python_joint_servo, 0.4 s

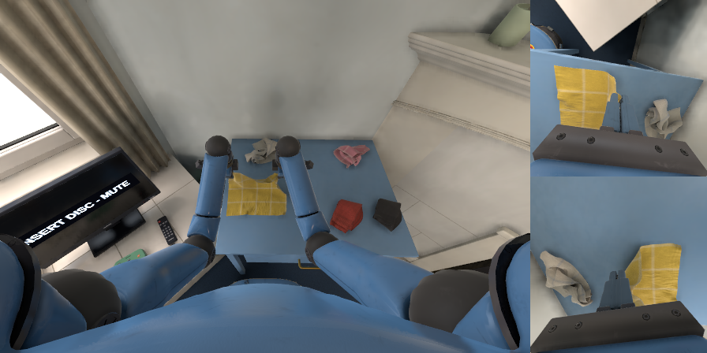R joints -18 21 96 -4 -106 -73, 565 -73 296, 20 0 -98, -98 1 -20, 2. L joints -9 19 99 -2 -107 -82, 567 149 296, 19 0 -98, 98 0 19, 6. Torso joints 671. Base. Head 0 56. Camera 101 0 979, 56 0 -83, 0 -100 0
right.servo_j([-0.314, 0.367, 1.673, -0.066, -1.853, -1.276])
right.gripper.move(0.002)
left.servo_j([-0.149, 0.326, 1.735, -0.027, -1.868, -1.437])
left.gripper.move(0.006)
torso.move(0.671)
base.move(0.000, 0.000, 0.000)
head.move(0.000, 0.981)

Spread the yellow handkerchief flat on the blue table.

right.servo_j([-0.280, 0.495, 1.362, -0.032, -1.758, -1.293])
right.gripper.move(0.000)
left.servo_j([-0.133, 0.450, 1.435, -0.011, -1.784, -1.446])
left.gripper.move(0.000)
